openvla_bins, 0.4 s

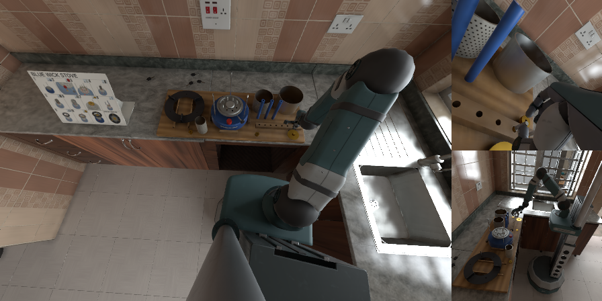R 410 -158 890, 8 36 93, 37 -88 31, 9, tips 18 30 106, 18 64 107, 6 44 74. Base. Head 12 67. Camera 832, 0 -39 -92

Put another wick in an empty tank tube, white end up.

129 130 132 128 128 128 21 128 130 128 128 126 128 128 128 128 128 128 128 128 128
